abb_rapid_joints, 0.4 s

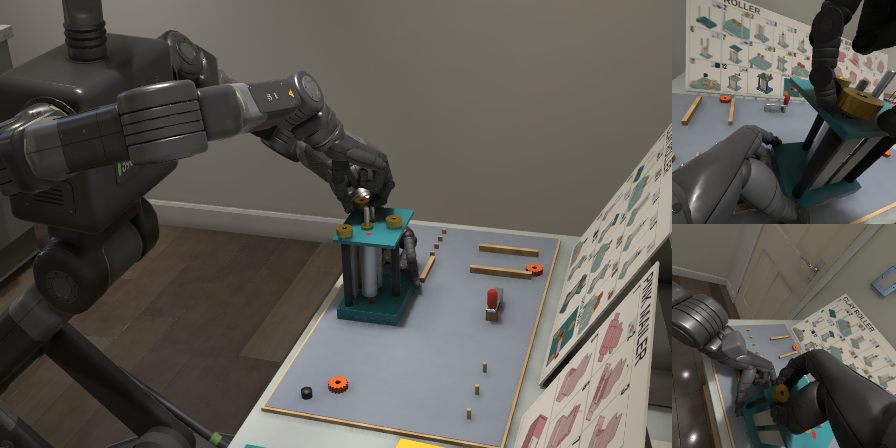R joints 115 20 -106 108 73 -54 61, 455 49 169, 0 0 -100, 80 60 0, 25, tips 14 25 125, 24 67 126, 5 64 126, -10 43 56, -22 42 51. L joints 36 43 -50 110 43 -37 72, 487 56 27, 2 -77 -64, -100 -1 -1, 67, tips 16 8 124, 16 -104 124, 6 -45 63, -10 -43 56, -22 -42 51. Torso joints 250. Base. Camera 895 -1254 821, -31 84 -45, 94 32 -6
T_ROB_R: MoveAbsJ [115.2,19.9,-106.3,108.4,73.2,-53.7,61.4], vmax, fine, tool0;
T_ROB_R: g_MoveTo 25.2;
T_ROB_R: Set_thumb [13.5,25.2,124.7];
T_ROB_R: Set_index [24.0,66.6,125.5];
T_ROB_R: Set_middle [5.3,64.1,125.5];
T_ROB_R: Set_ring [-9.8,43.4,55.6];
T_ROB_R: Set_little [-21.8,41.6,50.9];
T_ROB_L: MoveAbsJ [35.5,42.8,-49.9,110.2,42.7,-36.9,72.0], vmax, fine, tool0;
T_ROB_L: g_MoveTo 67.3;
T_ROB_L: Set_thumb [16.2,7.9,123.9];
T_ROB_L: Set_index [15.7,-103.6,124.5];
T_ROB_L: Set_middle [6.2,-45.2,62.9];
T_ROB_L: Set_ring [-10.1,-43.1,55.8];
T_ROB_L: Set_little [-21.8,-41.6,51.0];
Set_torso [250.0];
Set_base [0.0,0.0,0.0];

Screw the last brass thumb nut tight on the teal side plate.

T_ROB_R: MoveAbsJ [104.8,24.0,-96.8,97.6,100.7,-49.2,-3.1], vmax, fine, tool0;
T_ROB_R: g_MoveTo 28.3;
T_ROB_R: Set_thumb [13.6,24.8,124.7];
T_ROB_R: Set_index [24.1,68.4,125.6];
T_ROB_R: Set_middle [5.3,68.1,125.5];
T_ROB_R: Set_ring [-9.8,42.4,57.6];
T_ROB_R: Set_little [-21.1,41.0,51.4];
T_ROB_L: MoveAbsJ [35.5,42.6,-50.1,109.8,42.8,-37.2,72.2], vmax, fine, tool0;
T_ROB_L: g_MoveTo 52.5;
T_ROB_L: Set_thumb [18.9,-19.5,126.7];
T_ROB_L: Set_index [14.3,-83.1,128.6];
T_ROB_L: Set_middle [6.3,-44.5,62.4];
T_ROB_L: Set_ring [-10.2,-43.4,55.6];
T_ROB_L: Set_little [-21.1,-40.7,51.7];
Set_torso [251.1];
Set_base [0.1,-0.1,0.0];
